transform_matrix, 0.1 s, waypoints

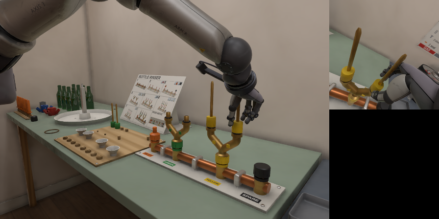R 505 -519 175, 13 30 -94, 96 -26 5, 38, tips 13 14 105, 20 64 105, 5 65 106, -8 34 53. Base. Camera -16 -775 318, 69 70 -20, 71 -71 -1
matrix: 0.232 0.964 0.134 0.505 0.917 -0.262 0.301 -0.519 0.325 0.053 -0.944 0.175; gripper: 0.038; thumb: 0.013 0.014 0.105; index: 0.020 0.064 0.105; middle: 0.005 0.065 0.106; ring: -0.008 0.034 0.053
base: 0.000 0.000 0.000

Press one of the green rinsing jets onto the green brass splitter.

matrix: 0.232 0.964 0.134 0.505 0.917 -0.262 0.301 -0.519 0.325 0.053 -0.944 0.174; gripper: 0.039; thumb: 0.013 0.013 0.105; ring: -0.008 0.034 0.054
base: 0.000 0.001 0.000
